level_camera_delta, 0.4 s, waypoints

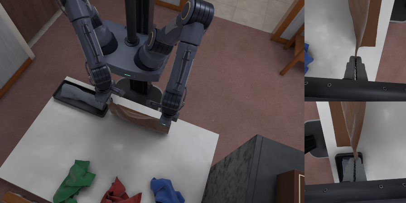R -170 939 499, 1 100 0, -37 0 -93, 2. L 107 939 390, 0 100 0, 37 0 93, 2. Base. Camera 1940, 4 88 47, 100 -5 0

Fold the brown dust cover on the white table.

R483531458500500500498 L484530458500499501498 B500500500
